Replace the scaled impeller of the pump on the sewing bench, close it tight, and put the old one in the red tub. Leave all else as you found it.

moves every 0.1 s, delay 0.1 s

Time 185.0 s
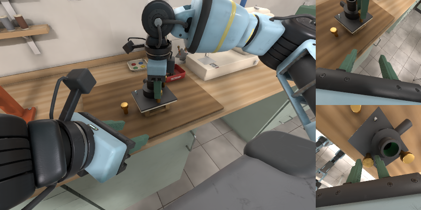C545 R499576338500600500497500600033e576532329 L487564293540568562584500445056e398565250 E471545

R500500500500444500500
R501500500500444500500
R500500500500444500500
R500500500500444500500e501502500
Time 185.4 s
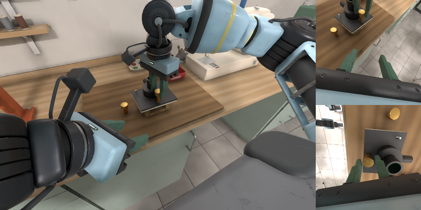C545 R500576337500600500424500565033e576533330 L487564293540568562584500445056e398565250 E471545

R500500500500444500500
R500500500500444500500
R500501500500444500500
R500499501500444500500
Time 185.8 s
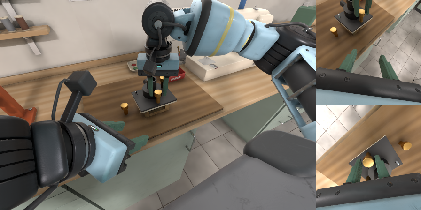C545 R499577338500600500403500477033e575536330 L487565293540568562584500445056e398566250 E471545

R500500500500444500500e501500500
R500500500500445500500
R500500500500448500500
R500500500500467500500
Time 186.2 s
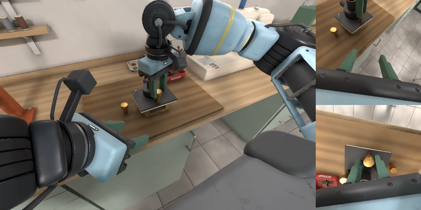C545 R499576338500600499449500414033e575537330 L487565293540568562584500445056e398565250 E471545

R500500500500492500488
R500500500500521500500
R500500500500544500500
R500500501500555500500e503494499
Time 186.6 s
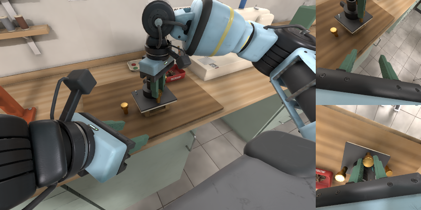C544 R499576338500600499439500421025e575537331 L487565293540568562584500445056e398565250 E471545

R500500500500556500500
R500500500500556500495
R500500500500556500500
R500500500500556500500
